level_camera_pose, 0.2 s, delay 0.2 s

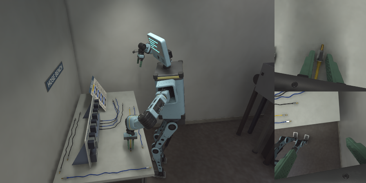R 27 656 1831, -15 99 -4, -24 0 97, 110. L -45 1067 964, 4 86 -50, -100 1 -6, 25. Base. Camera 1085, 0 49 87, 100 -1 0
R507664708485599496476500597110 L489767491504586450400501494025 B500500500

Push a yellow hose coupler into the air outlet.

L489767491504586450400501494000
